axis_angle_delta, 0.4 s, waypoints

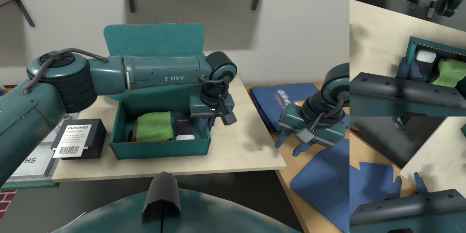R 334 -320 104, 1 0 -100, 59 81 0, 34. L 433 -119 79, 0 1 -100, -1 100 1, 9. Base. Head -3 48. Camera 106 -4 497, 67 -4 -74, -5 -100 0

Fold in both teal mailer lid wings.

right position: 0.2 0.0 -0.1; rotation: -0.03 1.00 -0.03 0.2
left position: 0.2 0.0 0.0; rotation: 0.70 -0.66 0.27 0.4; gripper: 0.0
base: 0.3 0.0 0.0
